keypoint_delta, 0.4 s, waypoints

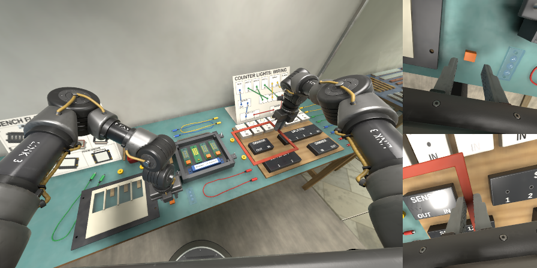R 413 560 557, 0 100 0, 94 0 35, 13. L -127 612 211, 0 100 0, 94 0 34, 39. Base. Camera 1534, 0 74 67, 100 0 0

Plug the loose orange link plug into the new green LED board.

R500500500512500504488500495 L501548500499500499499500498 B500500500
